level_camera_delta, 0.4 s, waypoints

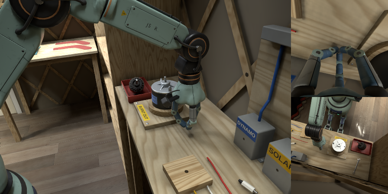R 106 406 552, 0 100 0, -15 0 99, 5, tips 0 -11 146, 8 5 146, -9 5 146. Base. Camera 442, -3 48 88, 100 6 0

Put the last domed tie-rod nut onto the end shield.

R486429535501442500495t500510495i486492491m512493493
